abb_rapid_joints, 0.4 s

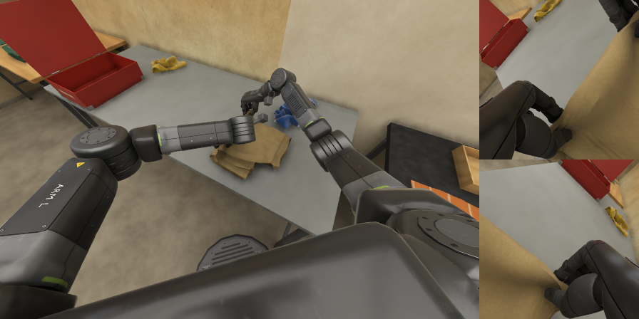R joints 56 23 -29 57 67 -72 -45, 635 -203 96, 5 7 -100, 60 80 9, 2, tips 21 36 124, 22 55 127, 1 51 126, -12 47 122, -28 49 109. L joints 78 -1 -96 85 38 -99 109, 489 -70 97, 8 4 -100, -92 -39 -9, 2, tips 18 -37 124, 22 -55 126, 9 -53 127, -13 -49 122, -27 -49 109. Torso joints 316. Base. Head -14 54. Camera 76 -20 596, 54 -14 -83, -25 -97 1
T_ROB_R: MoveAbsJ [55.7,23.4,-28.9,57.3,66.8,-71.6,-45.4], vmax, fine, tool0;
T_ROB_R: g_MoveTo 1.6;
T_ROB_R: Set_thumb [20.6,36.3,123.9];
T_ROB_R: Set_index [21.8,54.7,126.9];
T_ROB_R: Set_middle [1.2,51.2,125.6];
T_ROB_R: Set_ring [-12.4,47.1,121.7];
T_ROB_R: Set_little [-27.9,49.1,109.2];
T_ROB_L: MoveAbsJ [78.4,-1.0,-95.6,85.0,37.8,-98.5,109.4], vmax, fine, tool0;
T_ROB_L: g_MoveTo 2.2;
T_ROB_L: Set_thumb [18.3,-37.0,123.7];
T_ROB_L: Set_index [21.7,-55.3,125.8];
T_ROB_L: Set_middle [8.7,-53.0,126.5];
T_ROB_L: Set_ring [-12.5,-48.6,122.4];
T_ROB_L: Set_little [-27.2,-49.1,109.1];
Set_torso [316.4];
Set_base [0.0,0.0,0.0];
Set_head [-14.3,54.4];

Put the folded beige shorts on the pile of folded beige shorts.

T_ROB_R: MoveAbsJ [58.0,19.0,-30.7,48.1,64.9,-68.5,-49.0], vmax, fine, tool0;
T_ROB_R: g_MoveTo 0.0;
T_ROB_R: Set_thumb [21.0,75.9,101.9];
T_ROB_R: Set_index [17.9,24.8,112.1];
T_ROB_R: Set_middle [4.9,39.7,119.2];
T_ROB_R: Set_ring [-12.1,46.9,121.3];
T_ROB_R: Set_little [-27.7,49.9,109.2];
T_ROB_L: MoveAbsJ [75.8,1.1,-96.3,82.1,36.6,-93.5,107.6], vmax, fine, tool0;
T_ROB_L: g_MoveTo 0.1;
T_ROB_L: Set_thumb [21.1,-75.1,102.2];
T_ROB_L: Set_index [19.2,-32.1,114.5];
T_ROB_L: Set_middle [4.8,-38.5,119.0];
T_ROB_L: Set_ring [-13.0,-47.9,121.1];
T_ROB_L: Set_little [-27.1,-49.7,109.1];
